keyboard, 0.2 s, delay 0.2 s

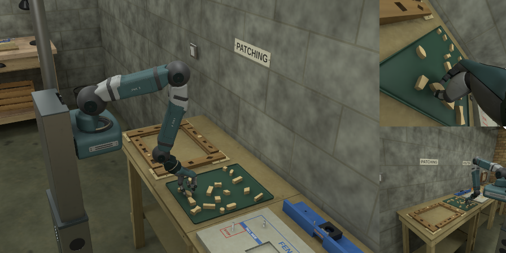R -2 1046 1405, 6 98 -17, 95 0 32, 8, tips 15 30 124, 15 63 126, 6 44 68. Base. Camera 1073, 0 46 89, 100 0 0

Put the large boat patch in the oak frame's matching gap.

> a1 w1 k5 q6 l2 x8
